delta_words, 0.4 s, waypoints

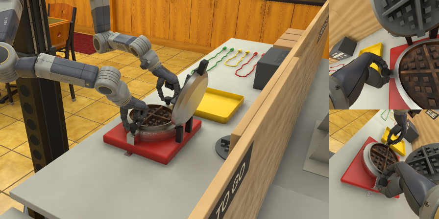R -98 580 966, -1 100 -1, 63 1 78, 23, tips 16 28 124, 24 64 125, 6 67 125, -10 43 56, -22 42 51. L 27 579 1188, -1 100 -1, -100 -1 6, 23, tips 15 -29 124, 24 -67 125, 7 -68 125, -10 -43 56, -22 -42 51. Base. Camera 1484, 1 47 88, 100 -3 0

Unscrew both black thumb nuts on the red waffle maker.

R right 3 near 3 tipaway 1 ccw 50 close 15t499510497i499496499m499494498r500500500l501499500 L right 1 tipaway 1 ccw 50 close 14t500491498i499505499m499505499r500500500l501501501 B500500500
